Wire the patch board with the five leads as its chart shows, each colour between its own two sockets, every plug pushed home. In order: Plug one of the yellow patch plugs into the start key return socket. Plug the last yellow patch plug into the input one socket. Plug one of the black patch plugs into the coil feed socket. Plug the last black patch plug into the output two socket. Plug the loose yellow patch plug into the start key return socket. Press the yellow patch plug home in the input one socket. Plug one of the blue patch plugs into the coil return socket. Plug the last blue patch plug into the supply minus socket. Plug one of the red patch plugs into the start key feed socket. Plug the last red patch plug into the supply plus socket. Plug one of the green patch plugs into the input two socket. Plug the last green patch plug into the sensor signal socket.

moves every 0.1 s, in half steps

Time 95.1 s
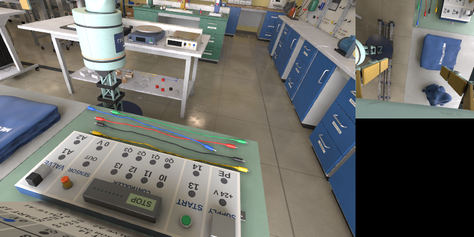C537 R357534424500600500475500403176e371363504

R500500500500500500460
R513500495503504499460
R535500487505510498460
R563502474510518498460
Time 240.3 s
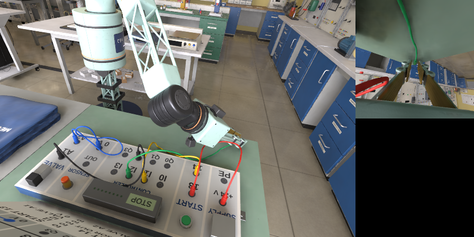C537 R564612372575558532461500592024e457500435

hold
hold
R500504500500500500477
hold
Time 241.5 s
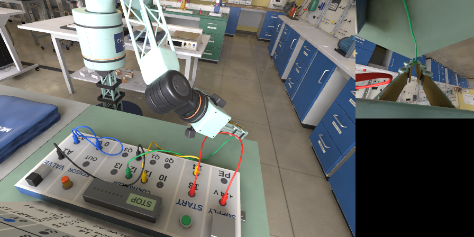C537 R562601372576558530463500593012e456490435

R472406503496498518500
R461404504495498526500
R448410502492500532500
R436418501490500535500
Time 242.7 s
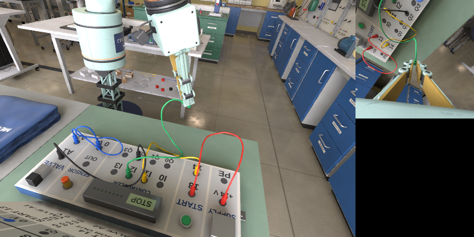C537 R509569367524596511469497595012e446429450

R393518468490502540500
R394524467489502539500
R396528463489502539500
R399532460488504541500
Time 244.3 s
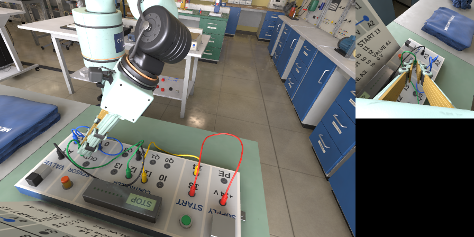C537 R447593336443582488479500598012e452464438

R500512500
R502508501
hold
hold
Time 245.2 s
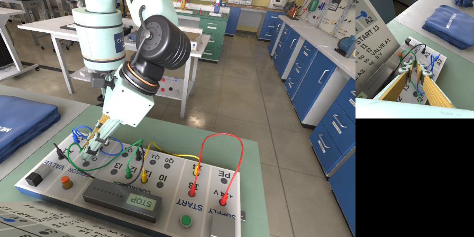C537 R447597336443581487479501598012e452467438

R500516500
R502520501
R500528500
R500528500
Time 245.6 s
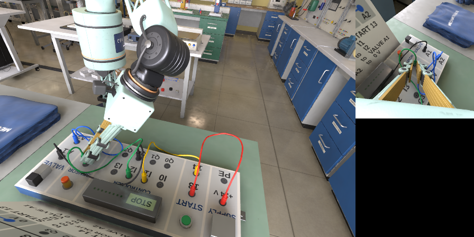C537 R448600336443581487479501598012e453469437

R500526500
hold
R497516501
hold
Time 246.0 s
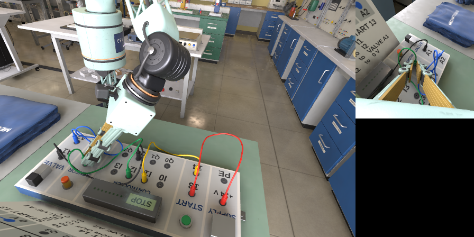C537 R448602336442580486479502598012e454471437

hold
R500510500
R498506499502500496512
R498504499
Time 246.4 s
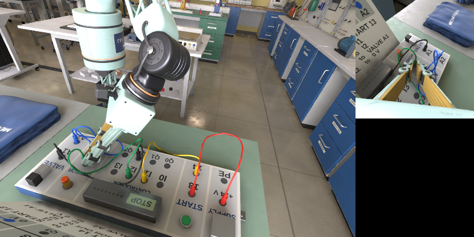C537 R448602336442581486479501598012e453471437

hold
hold
R502494501
R507482503
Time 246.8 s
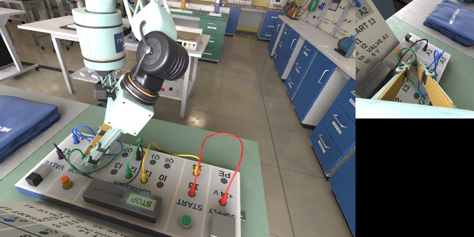C537 R447602335443581487479501598024e453470437

R517464506
R532438508
R540420510502498501518
R546410515502492501500
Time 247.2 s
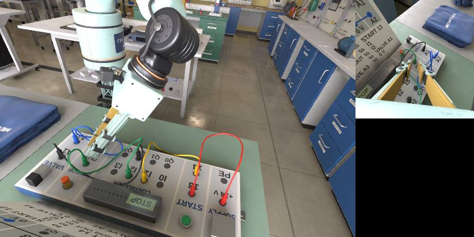C537 R454590337444581486478502598025e455462440

R549414518502484501540
R553418523502478501540
R557422529502476501540
R563430536502478501539
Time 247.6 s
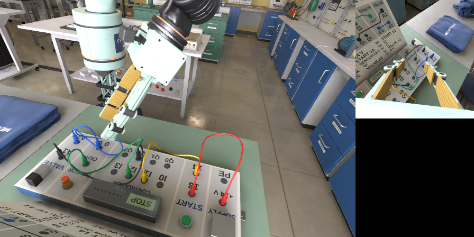C537 R465572342446581478463501593080e460444450

R567438542502478501500
R570448548503478499500
R571454555503480499500
R572464560503482499500
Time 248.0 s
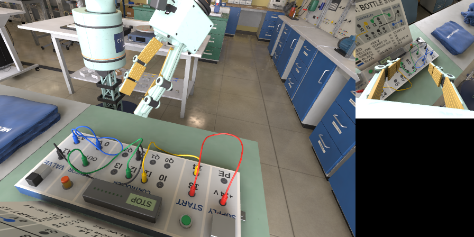C537 R480560352451581469447501585104e465429462

R571474561504484502500
R558482551502490501500
R543492535503496499500
R523496522
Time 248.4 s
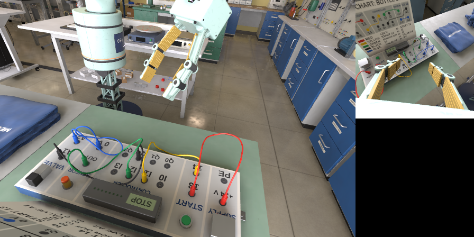C537 R493556363454581464440501580104e471422471

R510500511503500499500
hold
hold
hold
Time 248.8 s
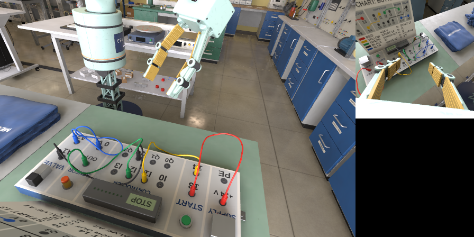C537 R494556365454581465440500580104e472422472

hold
hold
hold
hold
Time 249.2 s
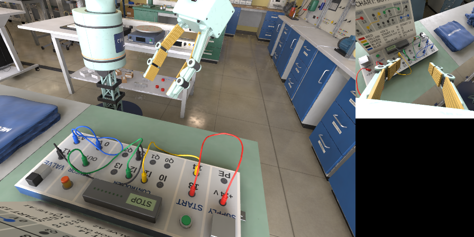C537 R494556365454582465440500580104e472422471

hold
hold
hold
hold
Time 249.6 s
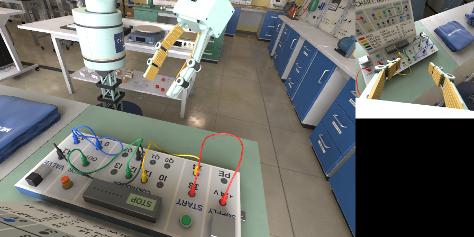C537 R494556365454582465440500580104e472422471

done
